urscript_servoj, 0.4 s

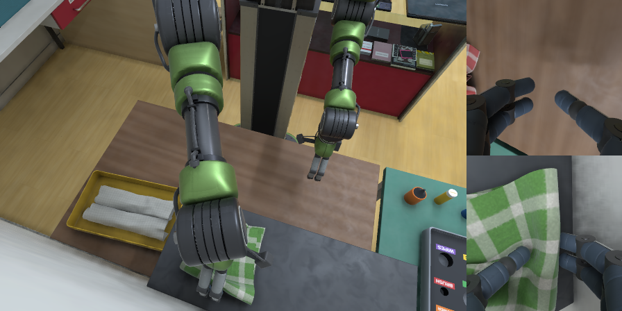R joints -25 56 35 7 -103 28, 728 63 329, 44 -2 -90, 90 -4 44, 27, tips 0 -23 145, 12 20 147, -12 21 147. L joints 4 -23 104 -1 -97 -5, 330 237 92, 40 -1 -91, -91 1 -40, 21, tips 0 20 145, 12 -18 146, -12 -18 147. Torso joints 833. Base. Camera 763 120 902, -45 -16 -88, -29 96 -2
servoj([-0.4356, 0.9751, 0.6057, 0.1149, -1.7963, 0.4941]) # right
rq_move(201) # right
set_thumb([0.000, -0.023, 0.145]) # right
set_index([0.012, 0.020, 0.147]) # right
set_middle([-0.012, 0.021, 0.147]) # right
servoj([0.0750, -0.3956, 1.8153, -0.0224, -1.6985, -0.0871]) # left
rq_move(213) # left
set_thumb([0.000, 0.020, 0.145]) # left
set_index([0.012, -0.018, 0.146]) # left
set_middle([-0.012, -0.018, 0.147]) # left
set_torso([0.833])
set_base([0.000, 0.000, 0.0000])

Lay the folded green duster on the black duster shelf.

servoj([-0.4499, 0.8813, 0.8472, 0.0815, -1.8750, 0.5140]) # right
set_index([0.012, 0.021, 0.146]) # right
servoj([0.0751, -0.3970, 1.8169, -0.0224, -1.6982, -0.0873]) # left
set_thumb([0.000, 0.019, 0.146]) # left
set_index([0.012, -0.019, 0.146]) # left
